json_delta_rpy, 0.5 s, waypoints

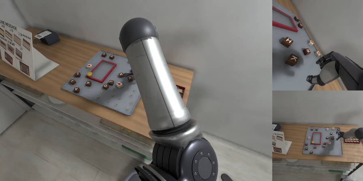R 485 -484 864, 12 -14 -98, 64 -74 18, 28, tips 13 12 105, 13 67 105, 6 37 62, -8 34 55. Base. Head -46 52. Camera 103 -56 1426, 43 -44 -78, -72 -70 0

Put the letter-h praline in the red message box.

{"arm": {"position": {"x": 97.5, "y": 49.7, "z": -2.6}, "rotation": {"roll": 5.4, "pitch": 4.6, "yaw": 19.4}, "thumb": {"thumb_x": -0.2, "thumb_y": -0.1, "thumb_z": -0.3}, "index": {"index_x": 0.1, "index_y": 0.3, "index_z": -0.3}, "middle": {"middle_x": 0.0, "middle_y": 0.0, "middle_z": 0.1}, "ring": {"ring_x": 0.0, "ring_y": 0.0, "ring_z": -0.6}}, "base": {"forward": 0.2, "left": 0.1, "turn_left": 0.0}}
